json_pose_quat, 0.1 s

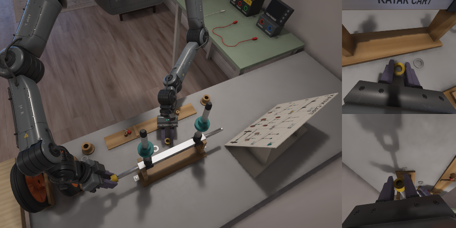R 610 -366 116, 20 46 -86, -98 3 -21, 28. L 528 -82 19, 67 -32 -67, -43 -90 0, 29. Base. Camera 866 -291 885, -45 29 -84, 48 88 4
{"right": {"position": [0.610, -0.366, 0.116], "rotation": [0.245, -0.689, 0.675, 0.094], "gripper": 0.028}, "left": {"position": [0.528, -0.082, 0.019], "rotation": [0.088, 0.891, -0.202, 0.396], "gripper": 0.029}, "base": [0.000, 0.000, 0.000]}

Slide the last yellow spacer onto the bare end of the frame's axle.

{"right": {"position": [0.611, -0.360, 0.116], "gripper": 0.000}, "left": {"gripper": 0.000}}
